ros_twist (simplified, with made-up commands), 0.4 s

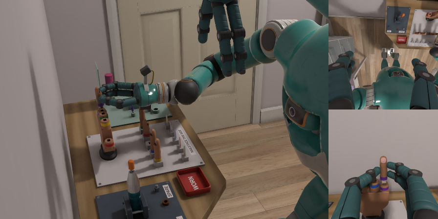R 590 -266 947, 100 -4 9, -4 -100 3, 11, tips 0 -14 145, 12 15 146, -12 15 146. L 417 140 1208, 0 0 -100, 0 -100 0, 126, tips 0 75 145, 12 -74 147, -12 -74 147. Base. Camera 668 794 1484, -20 -85 -49, -97 25 -5

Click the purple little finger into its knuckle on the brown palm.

right_twist: {linear: {x: 0.000, y: 0.000, z: -0.015}, angular: {x: 0.00, y: 0.00, z: 0.00}}
right_gripper: {position: 0.000}
right_thumb: {thumb_x: 0.000, thumb_y: 0.000, thumb_z: 0.000}
right_index: {index_x: 0.000, index_y: 0.000, index_z: 0.000}
right_middle: {middle_x: 0.000, middle_y: 0.000, middle_z: 0.000}
left_twist: {linear: {x: 0.000, y: 0.000, z: 0.000}, angular: {x: 0.00, y: 0.00, z: 0.00}}
left_gripper: {position: 0.126}
left_thumb: {thumb_x: 0.000, thumb_y: 0.000, thumb_z: 0.000}
left_index: {index_x: 0.000, index_y: 0.000, index_z: 0.000}
left_middle: {middle_x: 0.000, middle_y: 0.000, middle_z: 0.000}
cmd_vel: {linear: {x: 0.000, y: 0.000}, angular: {z: 0.000}}
